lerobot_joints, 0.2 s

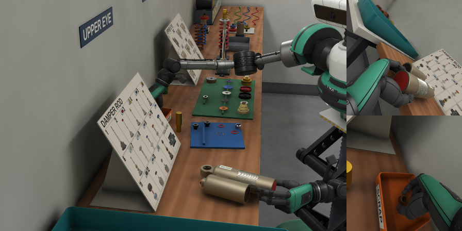R joints 67 48 -43 67 67 -61 -9, 680 -372 19, 0 0 -100, 97 26 0, 17, tips 15 24 124, 15 68 125, 7 44 65, -10 42 57, -22 41 52. L joints -13 26 2 118 3 -3 109, 523 234 25, 69 -72 -4, -72 -69 -1, 48, tips 15 -12 124, 24 -76 125, 6 -75 126, -10 -43 56, -22 -42 51. Torso joints 175. Base. Camera 1161 1252 767, -30 -87 -40, -94 33 0
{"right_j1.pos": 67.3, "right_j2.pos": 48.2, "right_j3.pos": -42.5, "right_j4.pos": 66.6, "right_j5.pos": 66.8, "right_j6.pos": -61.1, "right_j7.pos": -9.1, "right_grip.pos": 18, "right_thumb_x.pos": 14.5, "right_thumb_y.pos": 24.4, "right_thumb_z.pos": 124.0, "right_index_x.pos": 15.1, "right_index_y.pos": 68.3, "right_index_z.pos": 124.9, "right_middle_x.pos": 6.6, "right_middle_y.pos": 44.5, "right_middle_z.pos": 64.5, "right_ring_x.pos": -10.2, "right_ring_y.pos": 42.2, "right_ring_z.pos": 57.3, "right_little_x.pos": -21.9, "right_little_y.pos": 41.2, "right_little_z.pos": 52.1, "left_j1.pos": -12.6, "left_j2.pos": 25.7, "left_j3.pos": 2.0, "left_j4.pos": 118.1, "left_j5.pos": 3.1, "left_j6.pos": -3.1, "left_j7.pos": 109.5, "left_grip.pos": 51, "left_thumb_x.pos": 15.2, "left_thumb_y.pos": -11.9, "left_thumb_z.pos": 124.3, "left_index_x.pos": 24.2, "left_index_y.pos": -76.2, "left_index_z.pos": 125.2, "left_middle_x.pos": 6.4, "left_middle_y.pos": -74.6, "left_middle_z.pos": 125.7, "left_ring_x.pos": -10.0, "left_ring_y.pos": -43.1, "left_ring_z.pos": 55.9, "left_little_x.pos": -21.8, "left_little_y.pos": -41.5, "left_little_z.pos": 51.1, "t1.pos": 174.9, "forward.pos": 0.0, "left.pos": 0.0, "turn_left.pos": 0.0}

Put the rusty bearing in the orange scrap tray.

{"right_j1.pos": 67.5, "right_j2.pos": 48.3, "right_j3.pos": -42.5, "right_j4.pos": 66.7, "right_j5.pos": 66.8, "right_j6.pos": -61.3, "right_j7.pos": -9.0, "right_grip.pos": 20, "right_thumb_x.pos": 14.5, "right_thumb_y.pos": 22.7, "right_thumb_z.pos": 124.0, "right_index_x.pos": 15.1, "right_index_y.pos": 70.3, "right_index_z.pos": 124.9, "right_middle_x.pos": 6.6, "right_middle_y.pos": 43.4, "right_middle_z.pos": 71.2, "right_ring_x.pos": -10.2, "right_ring_y.pos": 41.7, "right_ring_z.pos": 60.8, "right_little_x.pos": -21.9, "right_little_y.pos": 40.7, "right_little_z.pos": 55.6, "left_j1.pos": -12.7, "left_j2.pos": 25.5, "left_j3.pos": 2.1, "left_j4.pos": 117.9, "left_j5.pos": 3.1, "left_j6.pos": -3.0, "left_j7.pos": 109.5, "left_grip.pos": 34, "left_thumb_x.pos": 20.0, "left_thumb_y.pos": -56.0, "left_thumb_z.pos": 111.2, "left_index_x.pos": 21.1, "left_index_y.pos": -51.4, "left_index_z.pos": 118.2, "left_middle_x.pos": 6.1, "left_middle_y.pos": -57.0, "left_middle_z.pos": 120.0, "left_ring_x.pos": -10.2, "left_ring_y.pos": -43.3, "left_ring_z.pos": 55.5, "left_little_x.pos": -21.1, "left_little_y.pos": -40.7, "left_little_z.pos": 51.8, "t1.pos": 174.8, "forward.pos": 0.1, "left.pos": 0.0, "turn_left.pos": 0.0}
